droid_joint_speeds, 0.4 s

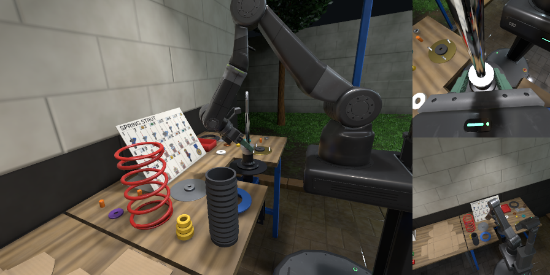R joints -17 52 98 -19 73 -13, 406 -29 115, -52 -48 -70, -68 74 0, 58. Torso joints 518. Base. Camera 164 751 418, 47 -83 -30, -88 -47 -8

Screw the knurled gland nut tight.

[0.39, 0.06, -0.33, 0.65, 0.34, 0.44, 0.57, 0.000, 0.000, 0.000, 0.000]
